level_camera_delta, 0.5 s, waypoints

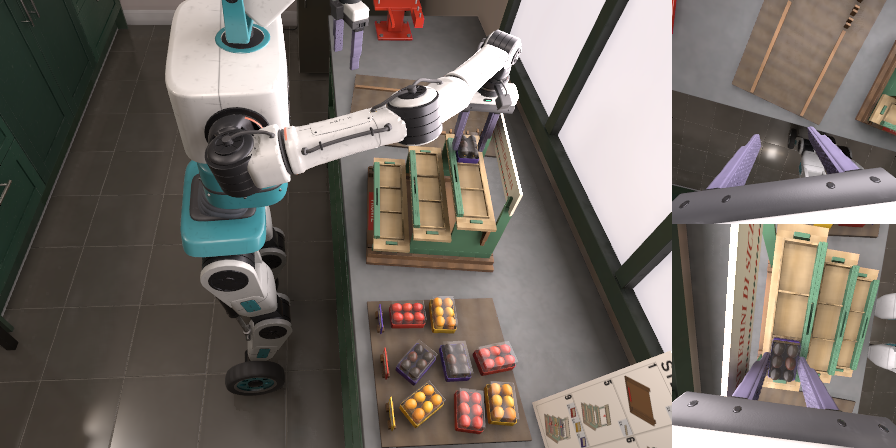R 352 802 876, 0 100 0, -100 0 5, 50. L 57 787 1208, 0 100 0, 46 0 -89, 86. Base. Camera 1816, 3 79 61, 100 -4 0

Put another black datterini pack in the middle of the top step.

R500491500500500500507 L500500500 B500500500
